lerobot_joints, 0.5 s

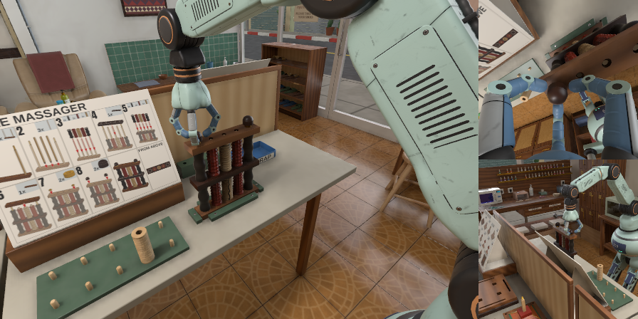R joints -9 27 73 -2 73 160, 551 81 1076, -1 -1 -100, -87 -49 1, 38, tips 0 -27 133, 23 13 133, -23 13 133. Torso joints 268. Base. Camera 31 322 1360, 69 -50 -53, -59 -80 -2
{"j1.pos": -8.6, "j2.pos": 26.8, "j3.pos": 72.9, "j4.pos": -1.6, "j5.pos": 72.6, "j6.pos": 159.6, "grip.pos": 26, "thumb_x.pos": 0.0, "thumb_y.pos": -27.2, "thumb_z.pos": 132.7, "index_x.pos": 23.1, "index_y.pos": 13.1, "index_z.pos": 132.7, "middle_x.pos": -23.1, "middle_y.pos": 13.1, "middle_z.pos": 132.7, "t1.pos": 268.4, "forward.pos": 0.0, "left.pos": 0.0, "turn_left.pos": 0.0}

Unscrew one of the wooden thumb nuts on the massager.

{"j1.pos": -8.6, "j2.pos": 26.8, "j3.pos": 73.0, "j4.pos": -1.5, "j5.pos": 72.4, "j6.pos": 159.6, "grip.pos": 9, "thumb_x.pos": 0.0, "thumb_y.pos": -20.7, "thumb_z.pos": 130.8, "index_x.pos": 14.9, "index_y.pos": 8.3, "index_z.pos": 129.8, "middle_x.pos": -14.1, "middle_y.pos": 8.5, "middle_z.pos": 129.9, "t1.pos": 268.4, "forward.pos": 0.2, "left.pos": 0.0, "turn_left.pos": 0.0}
